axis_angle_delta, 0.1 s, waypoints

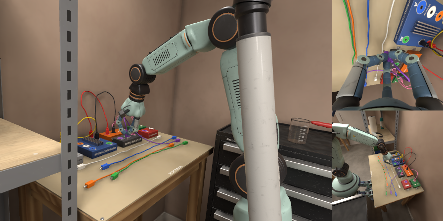R 476 -56 91, 30 -8 -95, 91 -26 31, 6, tips 0 -7 143, 12 4 145, -13 4 145. Base. Camera -112 595 356, 53 -83 -19, -83 -55 8

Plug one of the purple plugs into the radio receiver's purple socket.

position: 1.4 -3.2 0.1; rotation: -0.13 -0.64 0.76 14.6; gripper: 0.0; thumb: 0.0 0.7 -0.4; index: -1.8 -0.7 -1.1; middle: 1.8 -0.7 -1.0
base: -0.1 0.1 0.0
